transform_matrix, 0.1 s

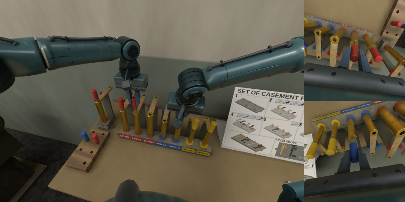R 438 -186 224, 39 -15 -91, 38 92 1, 20. L 511 -7 250, 0 -1 -100, 38 92 -1, 20. Base. Camera 113 -14 576, 76 -12 -64, -16 -99 0
right matrix: -0.838 0.385 0.387 0.438 0.352 0.923 -0.155 -0.186 -0.417 0.007 -0.909 0.224; gripper: 0.020
left matrix: -0.925 0.380 0.004 0.511 0.380 0.925 -0.013 -0.007 -0.009 -0.010 -1.000 0.250; gripper: 0.020
base: 0.000 0.000 0.000

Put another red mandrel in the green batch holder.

right matrix: -0.838 0.384 0.386 0.437 0.352 0.923 -0.155 -0.186 -0.416 0.006 -0.909 0.218; gripper: 0.000
left matrix: -0.925 0.379 0.006 0.512 0.379 0.925 -0.012 -0.006 -0.010 -0.009 -1.000 0.244; gripper: 0.000
